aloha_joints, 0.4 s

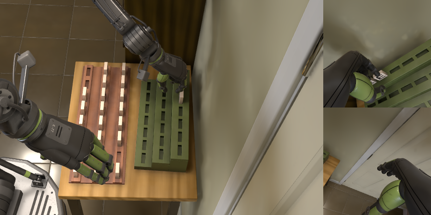R joints 106 46 -73 116 78 -98 67, 454 -157 489, 0 0 -100, 100 0 0, 96, tips 15 -12 123, 21 106 124, 4 106 125, -13 107 122, -28 104 102. L joints 77 45 -100 81 49 -46 63, 610 272 156, 0 -1 -100, -99 -10 0, 12, tips 15 -27 124, 15 -66 125, 7 -43 70, -10 -41 64, -22 -40 58. Torso joints 450. Base. Camera 614 -509 1235, -2 55 -83, 99 13 6
[1.352, 0.791, -1.744, 1.415, 0.862, -0.807, 1.093, 0.12, 0.015, -0.027, 0.124, 0.015, -0.066, 0.125, 0.007, -0.043, 0.070, -0.010, -0.041, 0.064, -0.022, -0.040, 0.058, 1.846, 0.800, -1.267, 2.031, 1.355, -1.711, 1.178, 1.00, 0.015, -0.012, 0.123, 0.021, 0.106, 0.124, 0.004, 0.106, 0.125, -0.013, 0.107, 0.122, -0.028, 0.104, 0.102, 0.450, 0.000, 0.000, 0.000]

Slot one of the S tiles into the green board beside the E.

[1.269, 0.862, -1.758, 1.735, 0.605, -0.964, 1.391, 0.13, 0.015, -0.027, 0.124, 0.015, -0.066, 0.125, 0.006, -0.043, 0.073, -0.010, -0.040, 0.066, -0.022, -0.039, 0.059, 1.845, 0.800, -1.268, 2.030, 1.353, -1.710, 1.177, 1.00, 0.015, -0.012, 0.123, 0.021, 0.106, 0.124, 0.004, 0.106, 0.125, -0.013, 0.107, 0.122, -0.028, 0.104, 0.102, 0.451, 0.000, 0.000, 0.000]
